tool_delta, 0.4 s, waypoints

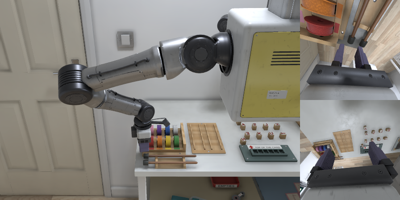R 337 496 1272, 0 100 0, 100 0 -1, 94. L -37 744 944, 0 100 0, 12 0 -99, 32. Base. Camera 824, -1 49 87, 100 1 0

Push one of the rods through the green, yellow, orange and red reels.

R500500500 L499501519500500516499 B500500500
